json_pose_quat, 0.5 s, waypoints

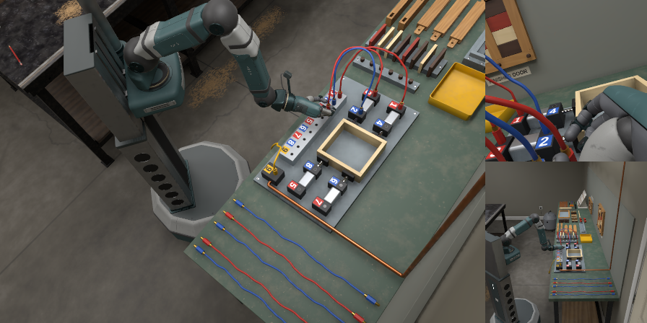R 629 -209 912, 84 24 -49, 32 -94 9, 9, tips 18 30 106, 18 64 108, 7 44 72. Base. Camera 327 -1014 2100, -3 50 -87, 96 -22 -16
{"arm": {"position": [0.629, -0.209, 0.912], "rotation": [0.042, -0.847, -0.164, -0.503], "gripper": 0.009, "thumb": [0.018, 0.030, 0.106], "index": [0.018, 0.064, 0.108], "middle": [0.007, 0.044, 0.072]}, "base": [0.000, 0.000, 0.000]}

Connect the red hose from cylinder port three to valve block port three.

{"arm": {"position": [0.629, -0.208, 0.913], "rotation": [0.043, -0.847, -0.165, -0.504], "gripper": 0.000, "thumb": [0.018, 0.035, 0.107], "index": [0.018, 0.054, 0.108], "middle": [0.007, 0.043, 0.074]}}
